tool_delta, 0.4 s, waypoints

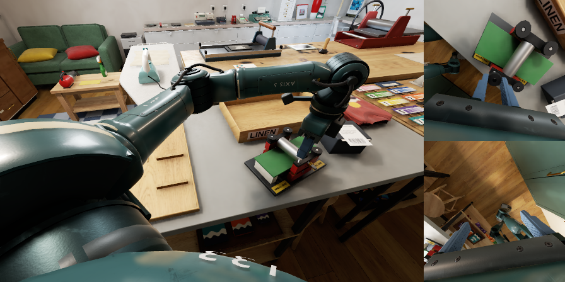R 463 227 -105, -1 100 -1, -16 -2 -99, 110. L 251 340 339, -1 100 -1, 69 2 73, 27. Base. Head 41 42. Camera 1320, 0 67 74, 100 0 0

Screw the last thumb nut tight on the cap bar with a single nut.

R500500500 L499500513498499464482
